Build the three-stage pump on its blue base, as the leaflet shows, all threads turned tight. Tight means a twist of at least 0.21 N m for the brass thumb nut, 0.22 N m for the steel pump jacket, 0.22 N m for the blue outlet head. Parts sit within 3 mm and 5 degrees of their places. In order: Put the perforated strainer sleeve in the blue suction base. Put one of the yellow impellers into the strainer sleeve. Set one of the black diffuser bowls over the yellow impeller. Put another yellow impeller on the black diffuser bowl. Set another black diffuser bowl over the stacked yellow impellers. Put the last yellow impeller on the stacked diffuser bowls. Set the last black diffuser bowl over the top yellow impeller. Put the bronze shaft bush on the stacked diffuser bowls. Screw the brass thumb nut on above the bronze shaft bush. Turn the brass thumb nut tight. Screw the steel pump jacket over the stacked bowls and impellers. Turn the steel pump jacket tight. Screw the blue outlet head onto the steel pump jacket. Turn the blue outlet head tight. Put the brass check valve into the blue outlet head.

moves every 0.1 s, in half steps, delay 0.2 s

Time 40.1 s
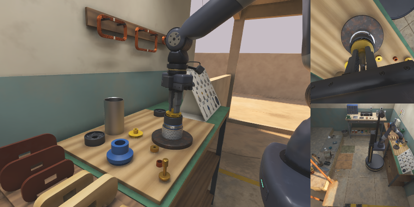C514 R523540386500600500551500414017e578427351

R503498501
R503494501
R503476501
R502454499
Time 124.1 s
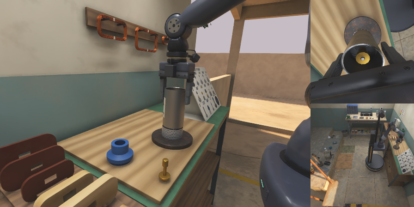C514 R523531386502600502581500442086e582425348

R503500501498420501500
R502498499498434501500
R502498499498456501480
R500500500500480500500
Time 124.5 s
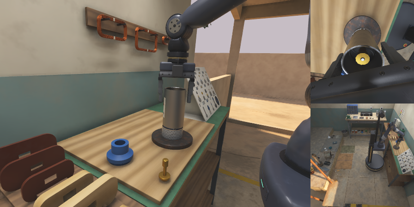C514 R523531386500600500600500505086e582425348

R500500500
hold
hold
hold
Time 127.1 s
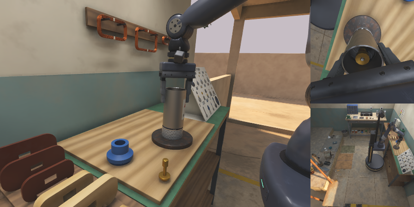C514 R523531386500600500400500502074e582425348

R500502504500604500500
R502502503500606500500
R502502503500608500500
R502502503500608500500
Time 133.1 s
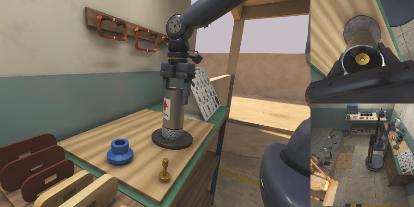C514 R523531386500600500552500415074e582425348

R498500501500606500500
R499500503500606500500
R499500503500606500500
R499500503500606500500
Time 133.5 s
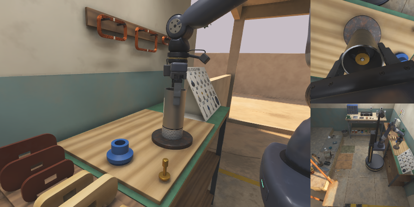C514 R523531386500600500477500403074e582425348

R499500503500606500500
R499500503500604500500
R499500503502606499500
R500500504502606499500
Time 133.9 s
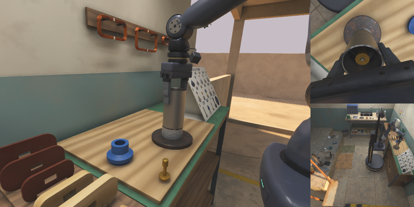C514 R523531386500600500415500448074e582425348

R500500504502606499500
R500500504502606499500
R500500504502606499500
R500500504502606499500
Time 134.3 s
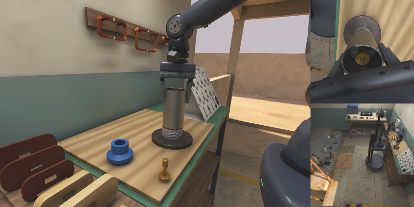C514 R523531386500600500401500514074e582425348

R502500503502604499500
R502500503500604500500
R502500503500606500500
R502500503500606500500
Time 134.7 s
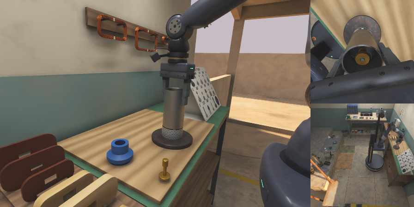C514 R523531386500600500439500580074e582425348

R502500503500606500500
R502500503500582500500
R504500502500540500500
hold
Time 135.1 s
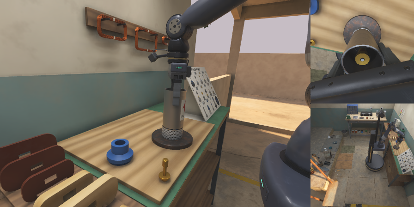C514 R523531386500600500513500599074e582425348

hold
R503500501500502500510
R503500501499502498509
hold
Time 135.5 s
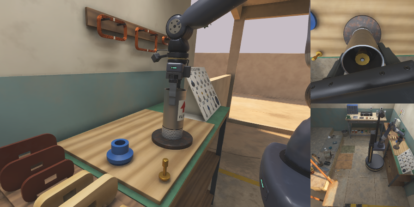C514 R523531386500600500530500595074e582425348

R501500502
R501498502501494502500
R501498502501456502500
R502500499500418500500
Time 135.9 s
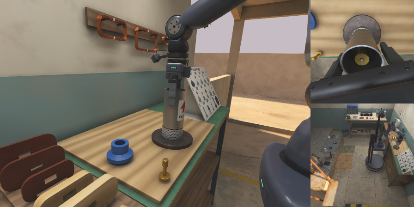C514 R523531386501600500531500595083e582425349

R502500499500400500500
R502500499500396500500
R503498501500396500500
R500498500500396500500
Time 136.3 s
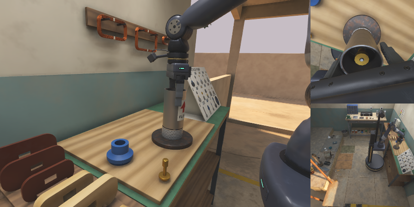C514 R523531386500600500480500598083e582425348

R500500500498396501500
R502500499498396501500
R503500501500396500500
R501498502500396500500
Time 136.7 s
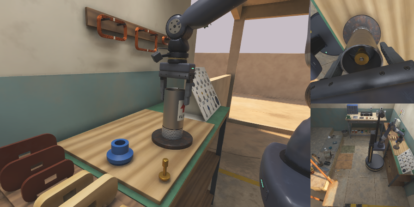C514 R523531386500600500412500547083e582425348

R500500500500396500500
R502500499500396500500
R502498499500396500500
R503498501500394500500
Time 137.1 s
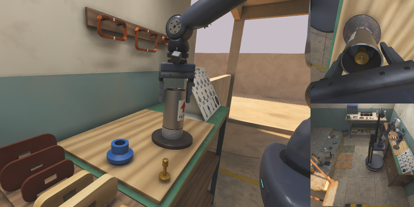C514 R523531386500600500402500480083e582425348

R501500502500394500500
R501500502500396500500
R500498500500396500500
R502498499500396500500
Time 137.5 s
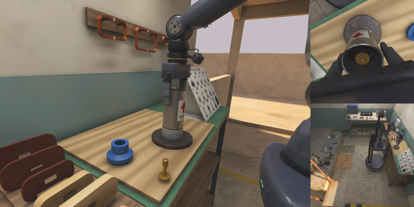C514 R523531386500600500453500412083e582425348

R502500499500396500500
R503500501500396500500
R503500501500396500500
R502498499500396500500
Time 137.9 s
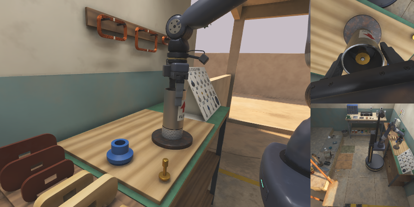C514 R523531386500600500529500404083e582425348

R500498500500396500500
R500500500500404500500
R501500502500438500500
hold
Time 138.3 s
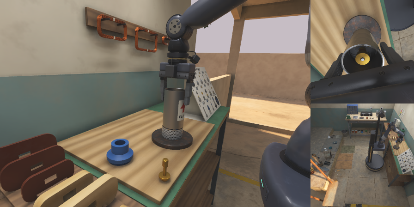C514 R523531386500600500583500445083e582425348

hold
R502500499500500500484
hold
hold
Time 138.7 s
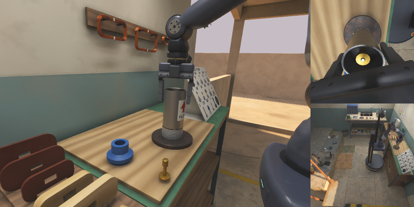C514 R523531386500600500595500469083e582425348

hold
R501498502500508500500
R501498502500544500500
R500498500500584500504
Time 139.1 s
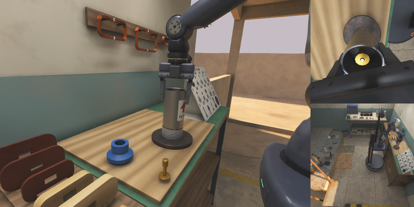C514 R523531386500600500595500470074e582425348

R500498500500600500500
R500498500500606500500
R501498502500606500500
R499498503500604500500
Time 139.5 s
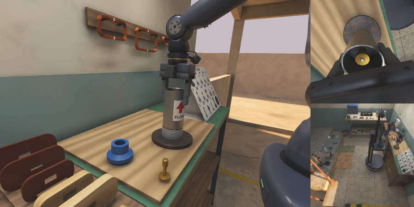C514 R523531386500600500560500420074e582425348

R499498503500606500500
R499498503500604500500
R499498503500606500500
R499498503500606500500
